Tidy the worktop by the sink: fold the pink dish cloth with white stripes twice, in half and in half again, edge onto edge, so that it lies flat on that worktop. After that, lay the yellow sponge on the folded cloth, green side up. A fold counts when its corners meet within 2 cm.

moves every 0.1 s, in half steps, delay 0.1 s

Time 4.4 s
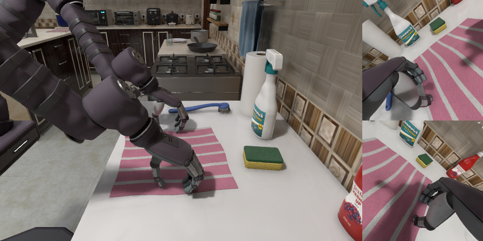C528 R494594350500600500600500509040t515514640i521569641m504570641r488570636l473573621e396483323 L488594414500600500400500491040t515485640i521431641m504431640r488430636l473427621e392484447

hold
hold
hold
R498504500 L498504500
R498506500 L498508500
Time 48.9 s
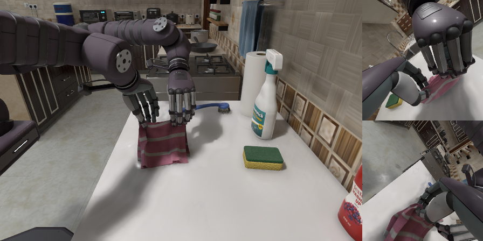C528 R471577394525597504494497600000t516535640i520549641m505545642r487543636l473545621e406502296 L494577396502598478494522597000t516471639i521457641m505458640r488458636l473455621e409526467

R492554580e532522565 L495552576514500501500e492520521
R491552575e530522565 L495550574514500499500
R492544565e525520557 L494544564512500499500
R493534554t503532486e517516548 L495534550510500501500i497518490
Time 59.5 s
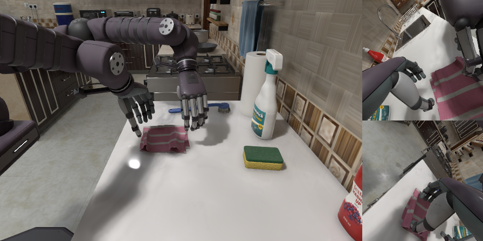C528 R467580396526597501497500600063t515502640i521580641m504580640r487582636l473584621e404498298 L502580403500600500483500598060t515494640i521422640m504418640r488419636l473417621e413522458

Rt500505500i500497500m500498500 Lm500502500
Rt500499500i500502500m500500501
R506502501502500496500m500501500 L487508493500506498500t500501500
R516510504505500492500i500502500m500501500 L471524485499514494500
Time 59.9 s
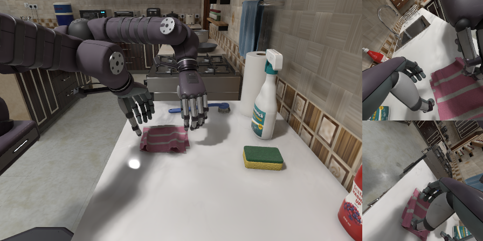C528 R467580396526597501497500600057t515506640i521578640m504579641r487581636l473583621e404498298 L502580403500600500483500599060t515495639i521421641m504420640r488420636l473417620e413522457

R525516507507500489500 L458538478499520492500
R529520509507500487500 L454544475497524492500
R527522509505498488500 L462542478497520492500
R522528504 L475538486
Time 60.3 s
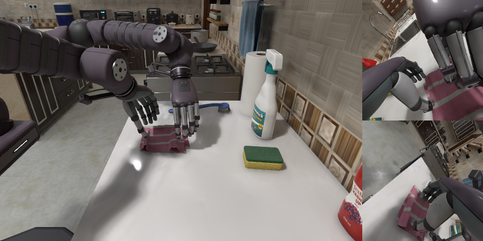C528 R472583397532595504496497600060t515505640i521579641m504580640r487581636l473583621e405499299 L496586400504600499494501600060t515496639i521421641m504420640r488420636l473417620e411523461

R516530502502500496500 L491534491500506498500
R514534499 L498532496
R504530500 L502524496
R490526499 L502516500
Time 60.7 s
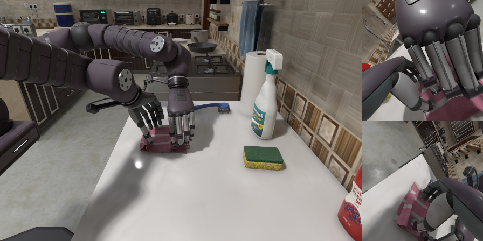C528 R475588398534594505496496600060t515505640i521579641m504580640r487581636l473583621e407501300 L495592398505600498498502600060t515496639i521421641m504420640r488420636l473417620e411525463

R478518500
R470512499
R468510499
R468508499
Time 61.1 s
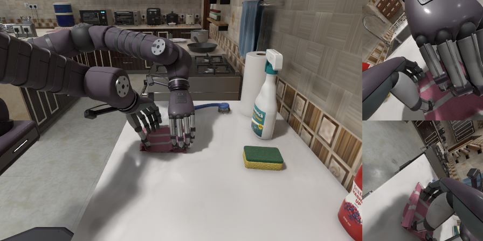C528 R472592398534594505496496600060t515505640i521579641m504580640r487581636l473583621e406499302 L495593398505600498498502600060t515495639i521421640m504420640r488420636l473417620e412526463

R474508499
R482510500
R488508499 Li499500500
R494504499
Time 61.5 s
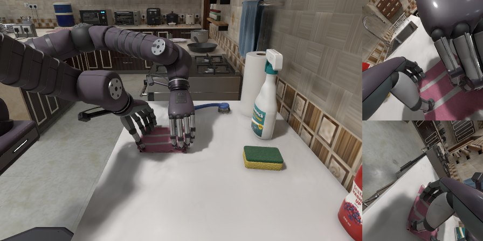C528 R469593398534594505496496600060t515505640i521579641m504580640r487581636l473583621e405496304 L495593398505600498498502600060t515495639i521421640m504420640r488420636l473417620e412526463

hold
Li500499500
R498488500 L498488500
R498470500 L498470500
R496452500 L500452500t499501500
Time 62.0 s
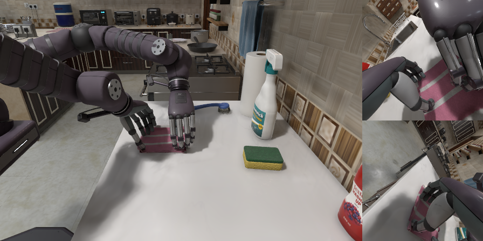C528 R468593398534594505496496600060t514504640i521579641m504580640r487581636l473583621e405496304 L495593398505600498498502600060t515495639i521420640m504420640r488420636l473417620e412526463

R496442504 L502442500
R493452511498508502500 L507450509500490496500t499500500i500501500
R490466521495522506500 L516464518503476490500t500499500e485472513
R485480529493532507500e468440581 L524478524503466486500
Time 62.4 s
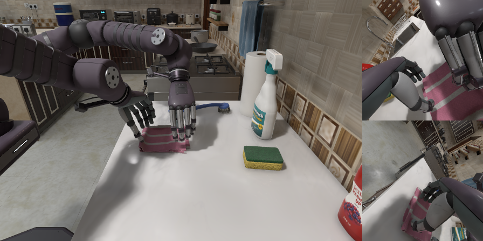C528 R468585398534594505497496600060t515504640i521579641m504580640r487581636l473583621e403494302 L496586399506600499497502600061t514496640i521420640m504420640r488420636l473417620e411522462

R485486533493536507500e463438593 L527484529503462486500t501503500i500497500m500497500r500497500l500497500
R488490525495528506500e471456573 L522490522503470488500t500514500i500486500m500487500r500487500l500490500
R493492513 Lr500487500l500490500
hold
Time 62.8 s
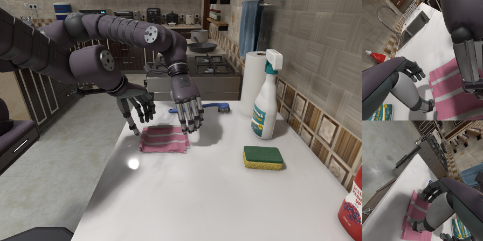C528 R466583403529596495516500599060t515504640i521579641m504580640r487581636l473583621e396483317 L501583404513599503477500597076t515503640i521412641m504413641r488412636l473411621e407516465

Ll500495500
hold
hold
hold
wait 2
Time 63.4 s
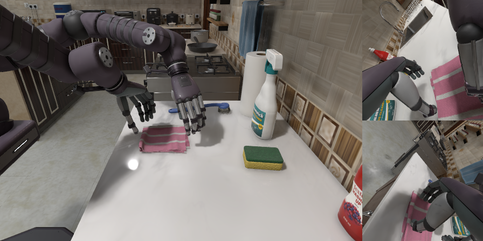C528 R466583403529596495518500598060t515504640i521579641m504580640r487581636l473583621e396483317 L501583404514599503475500597087t515509640i521407640m504407640r488407636l473404621e406516465

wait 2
R504510500502498498500 L500510500502498500500
R510522501505494494500 L504524500
R514532501505492492500 L504534500504498500500
R516532500505492490500 L504536500504498500500
R512530501505494492500 L502532498
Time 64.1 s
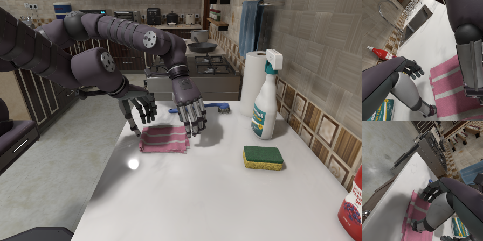C528 R467586404531595497515498599060t515504640i521579641m504580640r487581636l473583621e397484319 L502586404513599504474499597087t515509640i521407640m504407640r488407636l473404621e407517465

R506524501503496494500 L500526498502498500500
R502522500 L498522498
R500520498500498498500 L498520500
R498520498 L496520500
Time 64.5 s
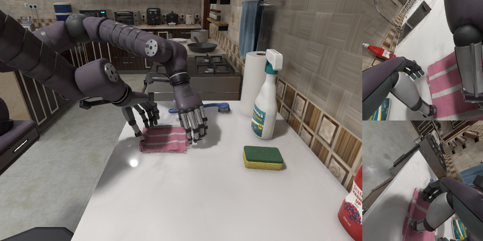C528 R469590404534594500512496599060t515504640i521579641m504580640r487581636l473583621e395482327 L503591404513599506473498596087t515509640i521407640m504407640r488407636l473404621e408518464

R498516498 L498518500
R498512498
Lt500506500i500494500m500494500r500494500l500495500
R498502498 L496504496500502500500t501508500i500491500m500492500r500492500l500492500
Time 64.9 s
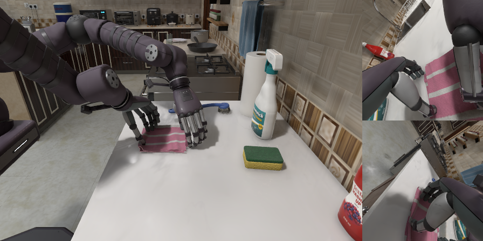C528 R469593404535594500512496599060t515504640i521579641m504580640r487581636l473583621e395483331 L503594404513599506473498596087t514509640i521407640m504407640r488407636l473404621e409519464

L497504494i500489500
L497504492500504500500t501504500i501492500l500498500
L497502492502506500500t500502500i501494500
L497502490502506502500
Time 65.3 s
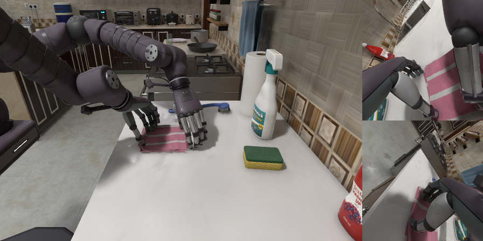C528 R469593404535594500512496599060t515504640i521579641m504580640r487581636l473583621e395483331 L503594404514599505474499597103t515517640i520399640m504400640r488399636l472396621e409520464

L495502489502506502500
hold
L495502493502504500500t500497501i501501500m500501500r500505500l500505500
Lt500493502i500504501m500502500
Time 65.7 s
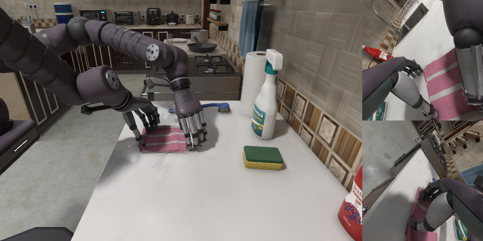C528 R469594404535594500512496599060t515504640i521579641m504580640r487581636l473583621e395483331 L502594403513599505477499597105t515518640i520397641m504400640r488399636l472396621e409521464

L496502496t500489503i500507501m500503500
hold
R498496500 Lt501494501
R498484500 L498488500t501498500i501502500r500501500
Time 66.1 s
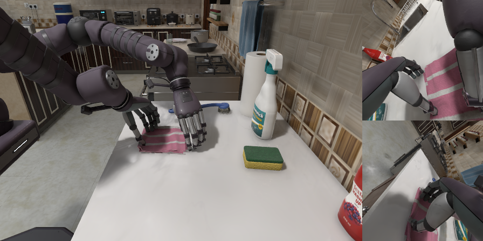C528 R469593404535594500512496599060t515505640i521579641m504580640r487581636l473583621e395483331 L502594402514599505478498598094t514510642i520401641m504402640r488404636l473402621e410521463

R498468498 L498472500t501501499i501501500l500501500
R496454496 L498456500r500502500l500502500
R495448489 L498446500t500508498i500497499m500497500r500494500l500495500
R492448475 L498450500r500494500
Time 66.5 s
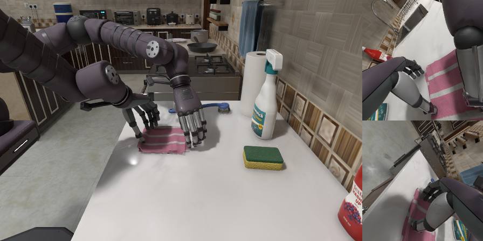C528 R469589404534594500512496599060t515505640i521579641m504580640r487581636l473583621e396483322 L502590402513599505478498598093t515511641i521402641m504402640r488405636l473403621e409518463

R488452459 L500456500
R483454444 L502462500i500499500l500498500e502500496
R482458438 L504464500l500499500e502502496
R482464442 L504470500e503502494
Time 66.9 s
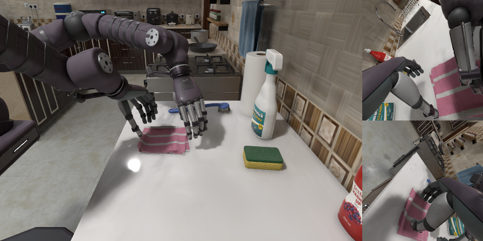C528 R468582399535594500512496599060t515505640i521579641m504580640r487581636l473583621e396484311 L503583403513599505478498598102t515517640i521400640m504400640r488399636l472396621e408517462

R485472450 L502474502
R489482469 L500484500
hold
hold
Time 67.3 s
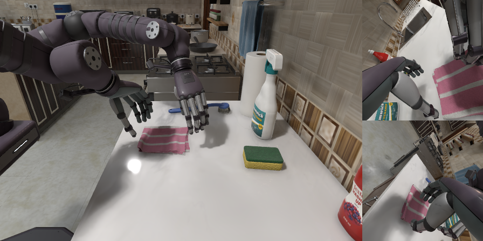C528 R466577390535594500512496599060t515505640i521579641m504580640r487581636l473583621e392483301 L503579403513599505478498598103t515517640i521399640m504400640r488399636l472396621e408516462

hold
L498498500
hold
R500502500t500512500i500488500m500488500r500488500l500489500 L496502496498508498500t500488500i500513500m500512500r500512500l500512500
R506510501502500500500 L495508487494518495500
